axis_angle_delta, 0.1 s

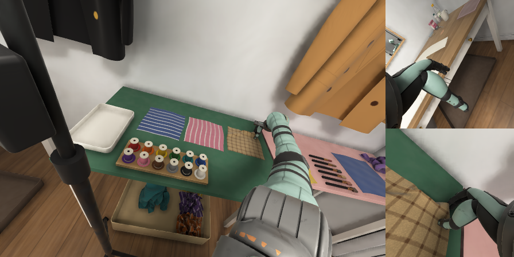R 184 -891 12, 0 0 -100, 29 -96 0, 36, tips 13 15 104, 17 63 105, 3 64 105. L 666 220 168, 0 0 -100, -99 -16 0, 81, tips 13 10 103, 18 -89 104, 3 -89 105. Base. Head -55 30. Camera 210 -75 500, 31 -71 -63, -78 -57 26

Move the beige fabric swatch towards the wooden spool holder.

right position: 0.0 0.0 -0.3; rotation: 0.77 -0.56 -0.29 0.1; gripper: 2.7; thumb: 0.0 0.5 0.0; index: 0.0 -0.5 0.0; middle: 0.0 -0.5 0.0
left position: 0.0 0.0 0.0
base: 0.0 0.0 0.0
